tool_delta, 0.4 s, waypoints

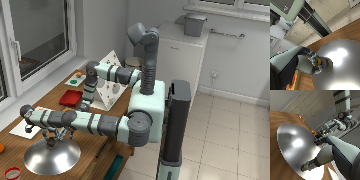R -319 1089 1237, -27 87 -42, -47 -50 -73, 80, tips 13 -7 104, 20 86 105, 5 86 105, -8 34 56. L -373 1018 1149, 1 100 -1, -97 1 -26, 24, tips 12 -20 104, 20 -56 106, 5 -57 105, -8 -34 55. Base. Camera 1131, 4 51 86, 100 -7 0

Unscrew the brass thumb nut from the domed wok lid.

R500493507505500500485t500500500i500500500m500483500r500500500 L500501500500500490484t501493499i500506499m500504500r500500499 B499500500
